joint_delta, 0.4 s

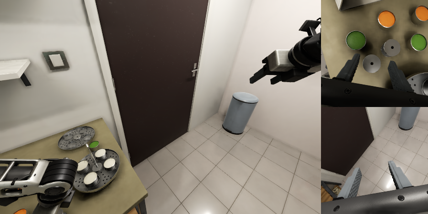R joints 74 78 -39 114 68 -91 -138, 469 -417 406, 69 -18 -70, -26 -97 0, 57. L joints 92 52 -126 126 63 -92 -10, 317 307 72, 1 50 -87, 100 0 1, 60. Torso joints 465. Base. Camera 129 -12 541, 84 -12 -53, -14 -99 0

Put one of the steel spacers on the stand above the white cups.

L464485491475472522513500 B500500500
